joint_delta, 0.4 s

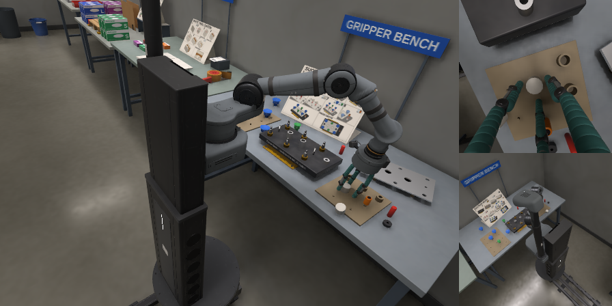R joints -5 60 64 70 -8 61 -10, 498 -326 31, 4 14 -99, 92 39 9, 57. Torso joints 784. Base. Camera -408 -629 748, 53 61 -59, 79 -60 8

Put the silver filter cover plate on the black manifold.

R538470468487521570451540 B500500500
